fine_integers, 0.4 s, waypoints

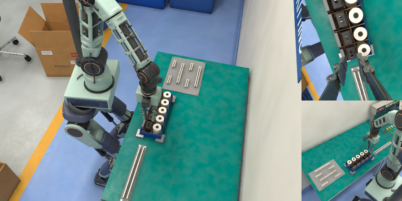R 295 -167 934, 0 0 -100, 99 -17 0, 27. Base. Camera 387 -913 2000, -7 61 -79, 99 11 0
29452,-16725,93390,23958,20278,-22,2668,0,0,0

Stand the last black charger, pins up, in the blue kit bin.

31065,-14521,99952,24034,20212,-26,8680,5,-3,0
